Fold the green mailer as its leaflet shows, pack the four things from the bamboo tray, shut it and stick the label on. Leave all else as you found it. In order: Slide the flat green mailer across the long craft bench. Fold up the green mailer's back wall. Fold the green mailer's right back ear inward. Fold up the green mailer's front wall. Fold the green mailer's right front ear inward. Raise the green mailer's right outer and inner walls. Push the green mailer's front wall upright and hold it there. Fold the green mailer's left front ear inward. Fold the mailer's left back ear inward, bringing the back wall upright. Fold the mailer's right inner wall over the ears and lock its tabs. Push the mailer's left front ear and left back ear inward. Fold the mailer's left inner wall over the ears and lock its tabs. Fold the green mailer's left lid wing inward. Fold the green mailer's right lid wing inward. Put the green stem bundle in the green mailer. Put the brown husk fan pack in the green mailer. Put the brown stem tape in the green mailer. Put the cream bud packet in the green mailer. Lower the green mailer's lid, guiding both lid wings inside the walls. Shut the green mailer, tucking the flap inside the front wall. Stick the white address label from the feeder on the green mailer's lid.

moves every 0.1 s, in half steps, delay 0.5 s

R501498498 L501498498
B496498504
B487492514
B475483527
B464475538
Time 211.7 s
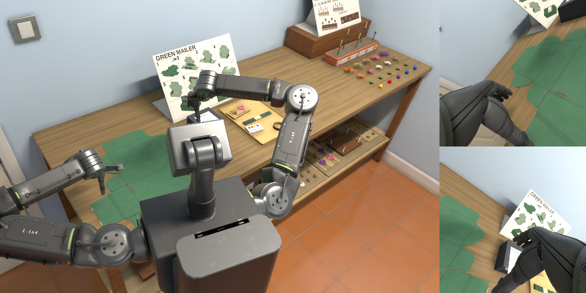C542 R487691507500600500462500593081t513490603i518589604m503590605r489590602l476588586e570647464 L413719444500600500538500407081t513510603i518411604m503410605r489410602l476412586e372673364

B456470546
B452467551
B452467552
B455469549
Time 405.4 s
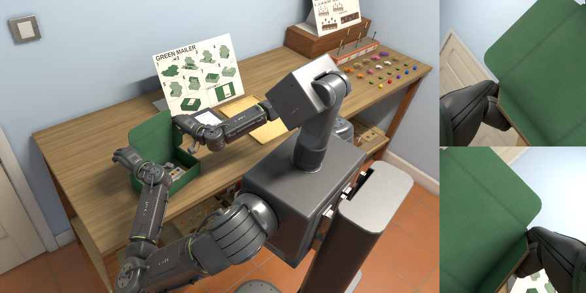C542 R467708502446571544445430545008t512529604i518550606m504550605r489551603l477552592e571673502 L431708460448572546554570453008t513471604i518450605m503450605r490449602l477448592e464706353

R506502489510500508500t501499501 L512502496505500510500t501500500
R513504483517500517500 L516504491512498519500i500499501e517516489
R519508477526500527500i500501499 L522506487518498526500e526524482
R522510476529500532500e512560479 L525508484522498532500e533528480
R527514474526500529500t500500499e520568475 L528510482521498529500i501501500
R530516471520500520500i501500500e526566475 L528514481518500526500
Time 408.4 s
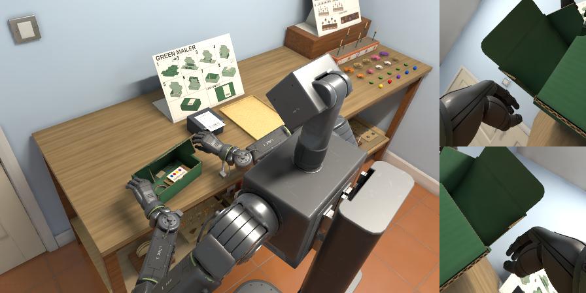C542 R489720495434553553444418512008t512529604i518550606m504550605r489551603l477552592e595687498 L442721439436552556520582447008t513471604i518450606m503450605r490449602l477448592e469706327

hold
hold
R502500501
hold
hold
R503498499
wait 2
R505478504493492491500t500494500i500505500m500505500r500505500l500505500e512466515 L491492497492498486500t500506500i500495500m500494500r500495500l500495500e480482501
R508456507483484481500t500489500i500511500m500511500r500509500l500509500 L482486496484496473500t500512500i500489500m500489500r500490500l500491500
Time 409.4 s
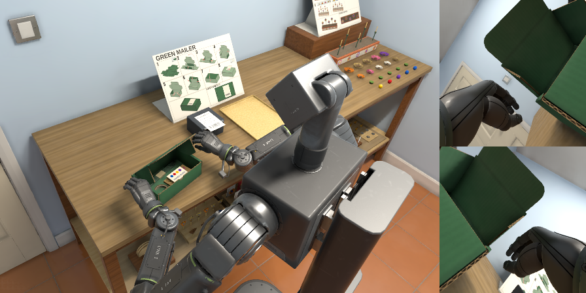C542 R489721496434553553444418513008t512529604i518550606m504550605r489551603l477552592e595687498 L442720439436553556522582447008t513471604i517450606m503450605r490449602l477448592e469705327

R511438510475476474500t500484500i500516500m500515500r501511500l500512500 L476480495478494462500t500516500i500485500m500485500r500485500l500488500
R512434509472474473500t500482500i500518500m500517500r500513500l499517500 L476480495477494459500t500518500i500483500m500483500r500483500l499482500
R511432506472474473500t500482500i500518500m500517500r500516500l500516499 L476480495475494459500t500518500i500482500m500482500r500483500l500484499
R506428500474474473500t500482500i500517500m500518500r500517500l500514497 L476480495475494459500t500518500i500482500m500482500r500482500l501485496
R495412485482478472500t500482499i500516499m500518500r500521499l501512495 L475482497475494459500t500518499i500483499m500482500r500483500l501489496
R486398469491480471500t500487498i500512498l500510495e480402518 L477482500475494459500i500489498r500490500
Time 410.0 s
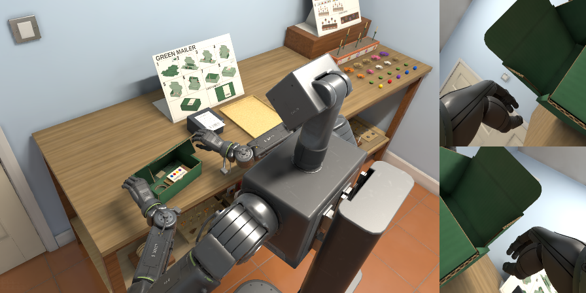C542 R490717497435560547438423514023t512522604i518557606m504558605r489557603l477559592e599679501 L440720439440562552530577443024t513479605i517442606m503442605r490442602l477441592e465702327

R476388455500482470500m500507499r500510499l499508496 L476484502475498459500r500493500l499493497e462454529
R472386447505482470500l499504498 L477486504473504463500l499495497e464452529
R471396445507484470500 L478488509472516471500
R469412444506486472500 L481490512474526478500t500501500
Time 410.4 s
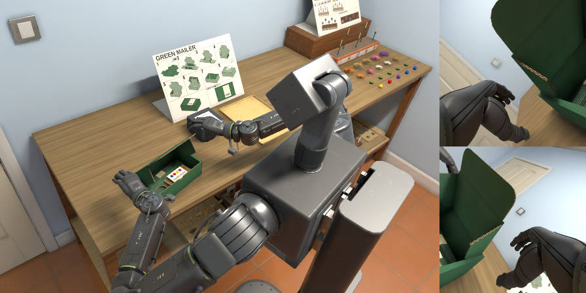C542 R491706497441576526424437515068t512499605i518580606m504580606r490577603l477578590e604665504 L436717438456581539549558435069t513501605i517419606m503420605r490420603l477423591e458694330

R462438441501490479500 L483490517475534482500
R451460437498494487500 L484492520476538485500
R433482427497498490500 L485494522476538485500
R420496415 L488496526476538485500
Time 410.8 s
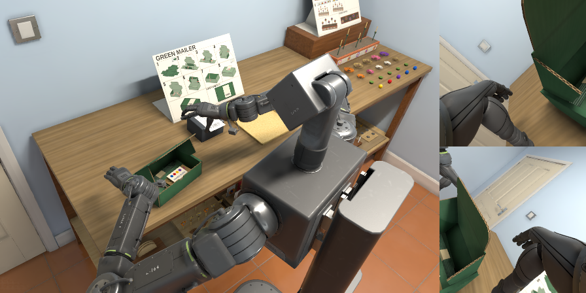C542 R487688490453586521413451506081t512490603i518588605m503590605r489590602l476588586e597647506 L432715438476594525560535428081t513510603i517411604m503411605r490410603l477414587e452687335

R413506406498500495500 L492496529477540487500
R414506409497500497500e374496467 L493498530480542491500
R439506433e410496471 L498498529485544494500
L502498529491546497500
